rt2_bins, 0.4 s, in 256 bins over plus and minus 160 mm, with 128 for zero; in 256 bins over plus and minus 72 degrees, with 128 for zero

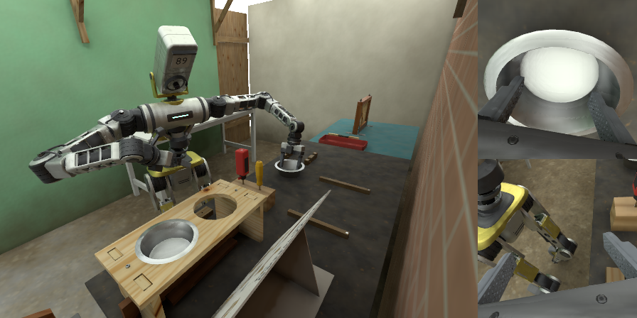R 292 -118 217, -45 69 -57, 83 55 1, 110. L 351 452 40, 7 -25 -97, 96 26 0, 81. Base. Camera 1061 -354 561, -75 52 -40, 58 81 -4

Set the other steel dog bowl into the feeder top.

0 128 128 128 128 128 128 0 129 127 136 128 128 128 43 128 128 128
